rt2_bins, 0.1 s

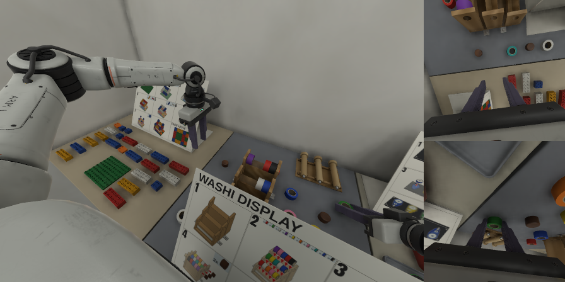R 587 -246 19, 62 34 -71, -49 87 0, 42. L 503 316 148, 4 0 -100, -100 1 -4, 50. Base. Camera 144 44 516, 67 39 -63, 51 -86 0

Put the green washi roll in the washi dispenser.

0 128 130 139 131 130 126 179 128 128 128 128 128 128 156 128 128 128
